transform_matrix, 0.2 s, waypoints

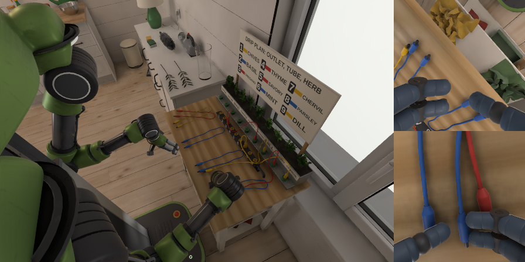R 385 -33 766, -6 0 -100, -7 -100 0, 16, tips 0 -18 129, 12 15 128, -12 17 131. L 269 223 843, 44 -21 -87, -53 73 -44, 18, tips 0 18 129, 12 -17 131, -12 -17 131. Base. Camera 242 -325 1608, 18 62 -77, 92 -38 -9
right matrix: 0.996 -0.068 -0.064 0.385 -0.068 -0.998 0.001 -0.033 -0.064 0.004 -0.998 0.766; gripper: 0.016; thumb: 0.000 -0.018 0.129; index: 0.012 0.015 0.128; middle: -0.012 0.017 0.131
left matrix: -0.726 -0.526 0.443 0.269 -0.654 0.726 -0.212 0.223 -0.210 -0.444 -0.871 0.843; gripper: 0.018; thumb: 0.000 0.018 0.129; index: 0.012 -0.017 0.131; middle: -0.012 -0.017 0.131
base: 0.000 0.000 0.000

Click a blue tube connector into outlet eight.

right matrix: 0.995 -0.073 -0.065 0.385 -0.072 -0.997 0.012 -0.028 -0.066 -0.007 -0.998 0.756; gripper: 0.010; thumb: 0.000 -0.013 0.129; index: 0.012 0.014 0.131; middle: -0.012 0.012 0.131
left matrix: -0.723 -0.528 0.446 0.270 -0.657 0.724 -0.209 0.223 -0.213 -0.444 -0.870 0.842; gripper: 0.019; thumb: 0.000 0.018 0.130; middle: -0.012 -0.018 0.131
